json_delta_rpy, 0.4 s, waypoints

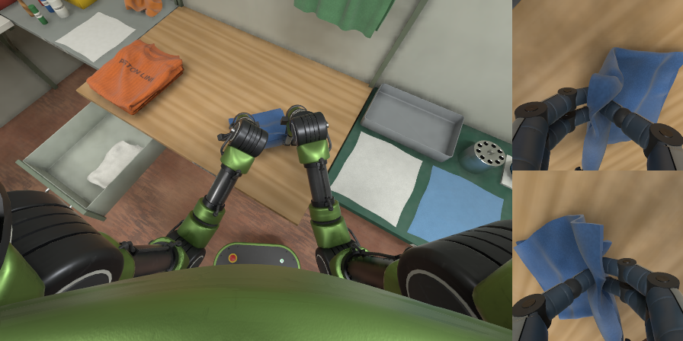R 530 -85 916, 19 9 -98, -98 -5 -19, 2, tips 0 -10 143, 12 9 145, -12 11 145. L 498 51 915, 21 -3 -98, 94 30 19, 3, tips 0 10 143, 12 -10 145, -12 -11 145. Base. Head 3 66. Camera 92 3 1590, 41 2 -91, 5 -100 0

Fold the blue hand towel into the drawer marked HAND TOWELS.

{"right": {"position": {"x": 30.4, "y": 4.6, "z": 58.4}, "rotation": {"roll": 0.0, "pitch": 0.1, "yaw": -1.6}, "grip": 0.00, "thumb": {"thumb_x": 0.0, "thumb_y": 11.8, "thumb_z": -5.4}, "index": {"index_x": 0.0, "index_y": -9.3, "index_z": -3.8}, "middle": {"middle_x": 0.0, "middle_y": -10.9, "middle_z": -4.3}}, "left": {"position": {"x": 35.7, "y": 4.1, "z": 59.2}, "rotation": {"roll": 0.0, "pitch": 0.2, "yaw": -1.7}, "grip": 0.00, "thumb": {"thumb_x": 0.0, "thumb_y": -12.6, "thumb_z": -6.0}, "index": {"index_x": 0.0, "index_y": 9.6, "index_z": -3.5}, "middle": {"middle_x": 0.0, "middle_y": 10.6, "middle_z": -4.3}}, "base": {"forward": 0.1, "left": 0.2, "turn_left": 0.0}}
